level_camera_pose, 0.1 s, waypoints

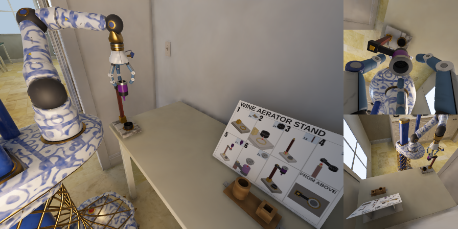R -255 242 772, -4 100 4, 49 5 -87, 75, tips 0 -46 146, 40 23 146, -39 23 146. Base. Camera 562, 0 50 87, 100 -1 0
R436561443496600504549505413075t500500500i500500500m500500500 B500500500

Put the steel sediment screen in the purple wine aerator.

R437555442498600505550505413106t500482500i515509500m484509500 B500501500
